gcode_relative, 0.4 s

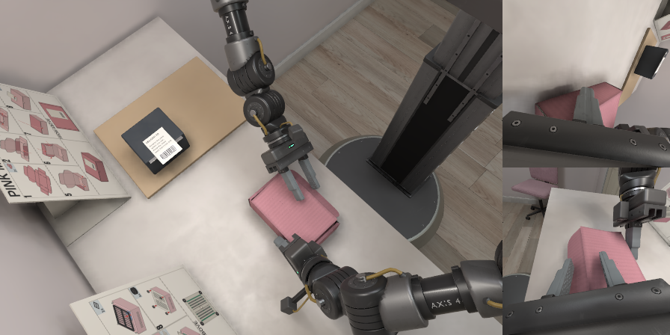R 416 -60 74, 19 86 -47, 94 -2 35, 44. L 538 -17 36, -2 -74 -67, -1 -67 74, 0. Base. Camera 658 107 864, -22 -34 -91, -74 67 -7

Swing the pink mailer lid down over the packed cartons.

T1 G91 G1 X-0.6 Y0.5 Z-9.5 A-0.1 B0.3 C0.0 S44.1
